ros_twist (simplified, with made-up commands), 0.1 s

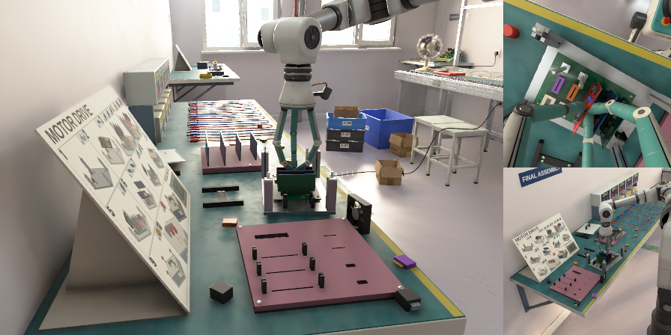R 438 -383 64, 1 1 -100, 29 96 1, 1, tips 0 -10 197, 4 4 197, -3 4 198. Base. Camera 762 423 361, -25 -91 -32, -96 27 -1

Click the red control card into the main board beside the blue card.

twist: {linear: {x: 0.000, y: 0.000, z: 0.003}, angular: {x: 0.00, y: 0.00, z: 0.00}}
gripper: {position: 0.001}
thumb: {thumb_x: 0.000, thumb_y: -0.014, thumb_z: 0.002}
index: {index_x: 0.013, index_y: 0.003, index_z: 0.003}
middle: {middle_x: 0.000, middle_y: 0.000, middle_z: 0.000}
cmd_vel: {linear: {x: 0.000, y: 0.000}, angular: {z: 0.00}}
